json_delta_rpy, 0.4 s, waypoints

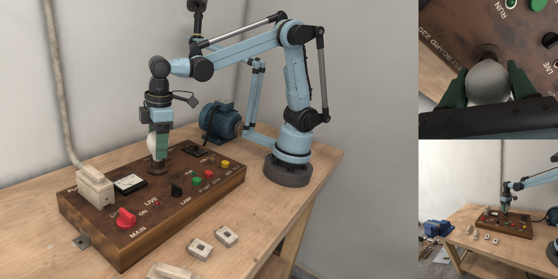R 360 -240 1009, 0 0 -100, 44 90 0, 60. Camera 784 238 1340, -73 -54 -42, -62 78 9

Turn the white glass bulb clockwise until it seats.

{"arm": {"rotation": {"roll": 0.0, "pitch": 0.0, "yaw": -37.6}, "grip": 0.62}}
